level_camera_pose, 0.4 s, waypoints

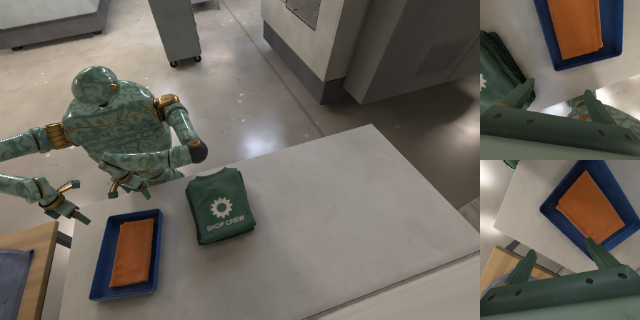R -696 792 360, 1 100 -2, 91 -2 -42, 92. L -491 810 467, 0 100 -1, -94 0 34, 92. Base. Camera 1853, -6 79 61, 100 7 0
R326698340501600498591498458092 L377702367500600499406500534092 B500500500

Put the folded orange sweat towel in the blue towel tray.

R323694346501600499589499454092 L383700370500600499407500538092
